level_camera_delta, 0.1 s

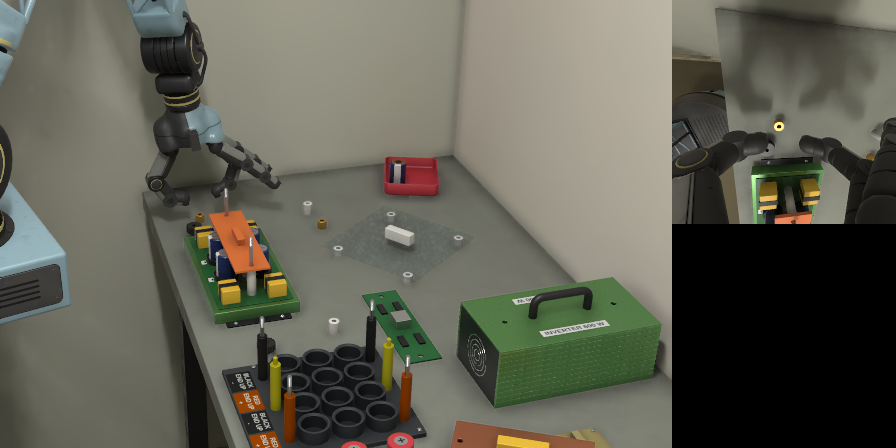R -216 876 1728, 13 99 4, 94 -13 31, 37, tips 0 -31 158, 30 124 157, 0 29 160, -30 124 157. Base. Camera 922, 1 47 88, 100 -2 0

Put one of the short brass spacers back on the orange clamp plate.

R499510501501500500501t500500500i500499500m500500500r500500500 B500500500
